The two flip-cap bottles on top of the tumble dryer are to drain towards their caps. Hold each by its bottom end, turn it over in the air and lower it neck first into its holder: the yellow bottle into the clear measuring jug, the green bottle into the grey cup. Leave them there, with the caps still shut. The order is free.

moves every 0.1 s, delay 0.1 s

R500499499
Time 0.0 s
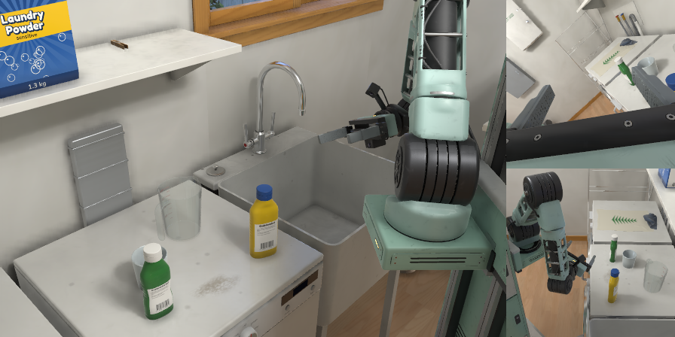C529 R545616497411507456462541583110e590530498

R498507503503500500500e493505506
R493520510507500499500e486512515
R486535515511500498500e485519521
R479546517516500497500e487524524
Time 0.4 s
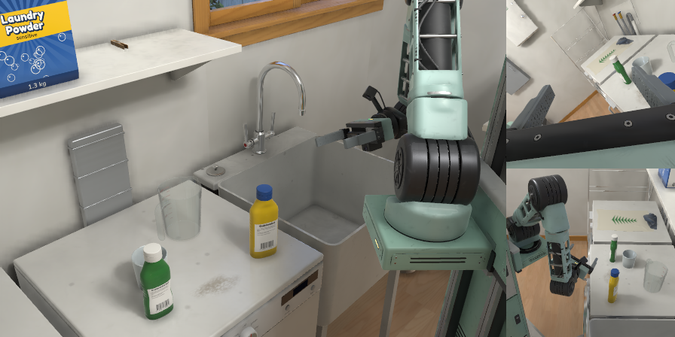C529 R543621499411510456462536585110e587532501

R476553519517500497500
R477554521516500497500
R480556524514501498500
R482556527512501498500
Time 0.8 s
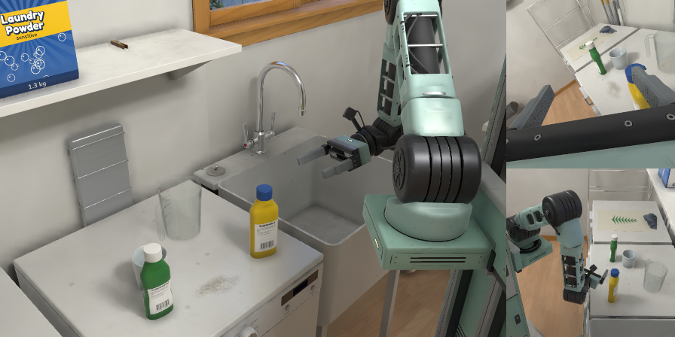C529 R534642508411523459463518591110e582544512

R483556527511500497500
R483555526511500497500
R485549521510500498500
R487539515508500498500
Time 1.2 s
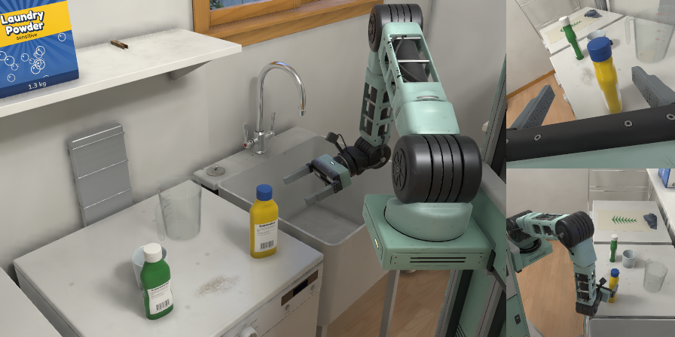C529 R528662517412530462463507593110e578561522

R492523507506500498500
R497509502
hold
hold
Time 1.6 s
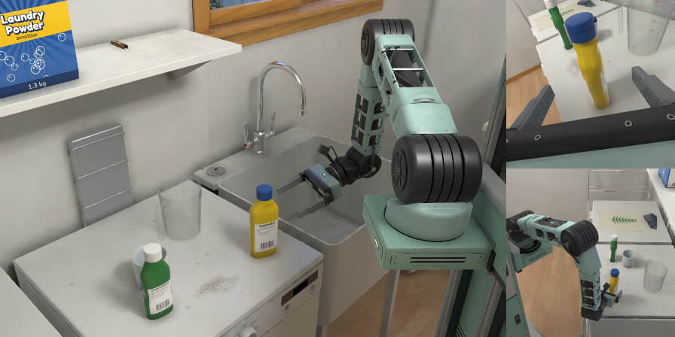C529 R524674522413534465462500593110e576570525

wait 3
R501498498
hold
R501499499
hold
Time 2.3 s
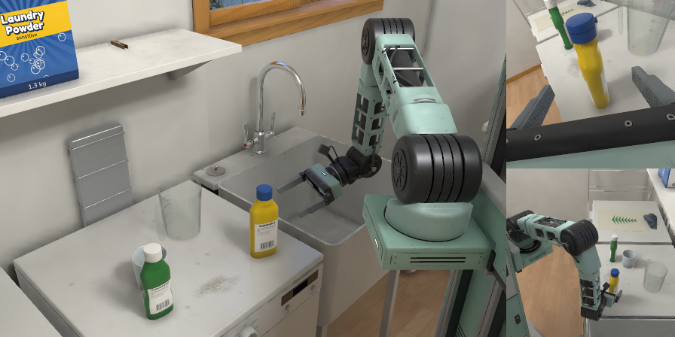C529 R524673521413535465463500593110e576569525

hold
R497512498
R494526497499500501500
R489538495499499503500
R485541493499498504500
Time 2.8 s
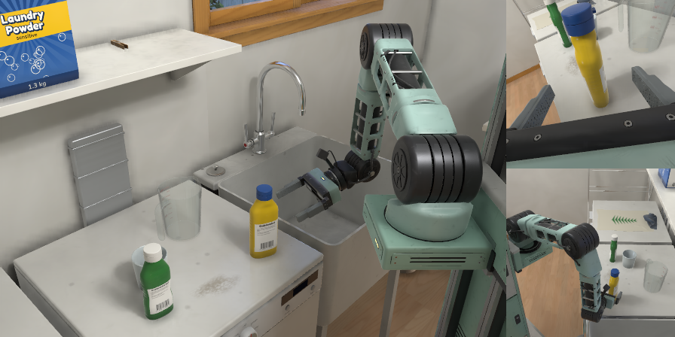C529 R524677521413534465463500593110e576574527

R479542490499498504500
R476540489498498503500
R474532488499499502500
R475523488500500501500
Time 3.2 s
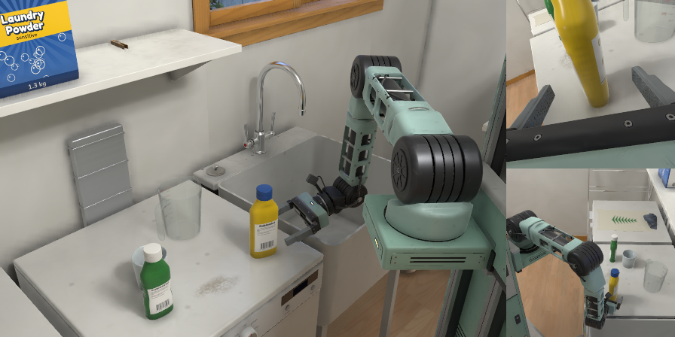C529 R515695518412528461460500592110e572594530

R479514489
R486507493
R493502496500500500500
R497500498
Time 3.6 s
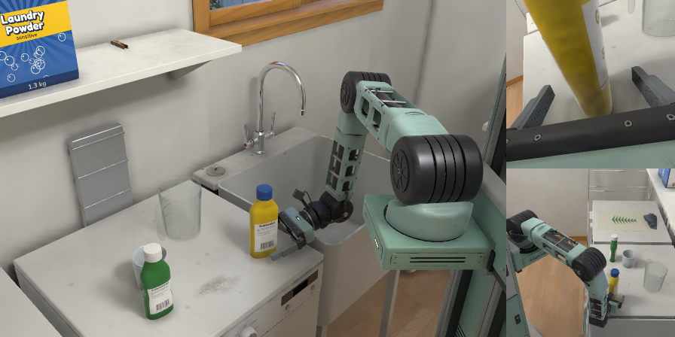C529 R507702514412527461460500591110e568602530

hold
hold
R501499499500500500460
R501499499500500500460
R501499499500500500460
